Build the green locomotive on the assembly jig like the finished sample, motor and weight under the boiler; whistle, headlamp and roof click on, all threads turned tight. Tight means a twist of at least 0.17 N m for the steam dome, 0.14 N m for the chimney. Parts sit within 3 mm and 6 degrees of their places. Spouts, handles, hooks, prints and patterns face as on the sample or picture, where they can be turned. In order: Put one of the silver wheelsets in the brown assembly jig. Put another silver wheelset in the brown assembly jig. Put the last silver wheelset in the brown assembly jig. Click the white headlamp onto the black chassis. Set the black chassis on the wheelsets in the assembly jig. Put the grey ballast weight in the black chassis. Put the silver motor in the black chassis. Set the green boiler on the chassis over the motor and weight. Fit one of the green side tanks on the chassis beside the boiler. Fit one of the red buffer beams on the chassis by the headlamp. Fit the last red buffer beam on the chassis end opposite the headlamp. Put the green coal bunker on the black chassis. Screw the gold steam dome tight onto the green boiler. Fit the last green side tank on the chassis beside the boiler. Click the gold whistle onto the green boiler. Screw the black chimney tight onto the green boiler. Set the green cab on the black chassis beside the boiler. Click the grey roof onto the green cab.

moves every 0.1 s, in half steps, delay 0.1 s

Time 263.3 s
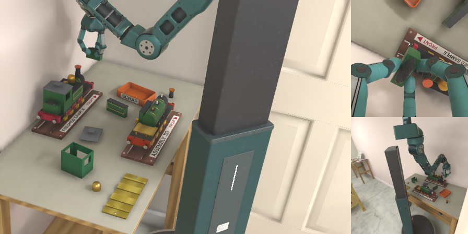C532 R452705682500600502470502405024t500477653i516509651m484509651e504673643

hold
hold
B500500500
B495500500
B486500500
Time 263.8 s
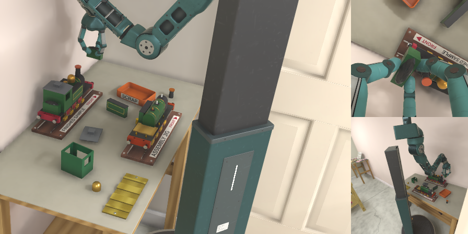C532 R452704682500600502470502405024t500477653i516509651m484509651e504673642

B474500496
R504496492503500500500 B463501489
B453501485
B446502486
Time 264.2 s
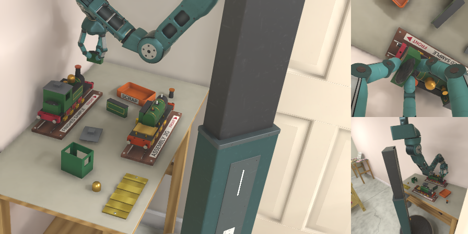C532 R457705671501600502472503404024t500477653i516509651m484509651e511673629

B439502487
B434503488
B430503491
B429503493
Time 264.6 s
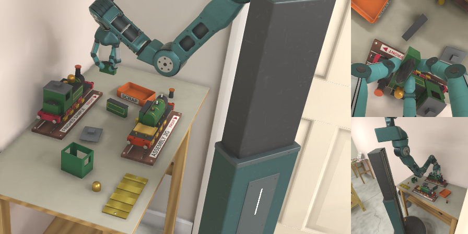C532 R472704651500600503470503405024t500477653i516509651m484509651e526673608

B429503496
B431503497
B435503499
B440502501
